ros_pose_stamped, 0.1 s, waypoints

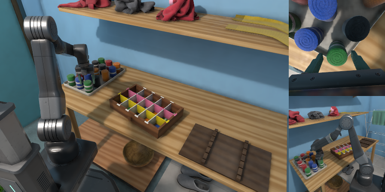R 521 84 79, 0 0 -100, 34 -94 0, 74. Base. Camera -441 -540 768, 78 19 -60, 24 -97 1
pose: {position: {x: 0.5211, y: 0.0839, z: 0.0787}, orientation: {x: -0.985, y: -0.172, z: 0.001, w: 0.000}}
gripper: {position: 0.0737}
base: {forward: 0.0000, left: 0.0000, turn_left: 0.000}

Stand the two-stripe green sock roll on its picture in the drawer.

pose: {position: {x: 0.5202, y: 0.0830, z: 0.0785}, orientation: {x: -0.985, y: -0.174, z: 0.002, w: 0.001}}
gripper: {position: 0.0357}
base: {forward: 0.0001, left: 0.0006, turn_left: 0.000}
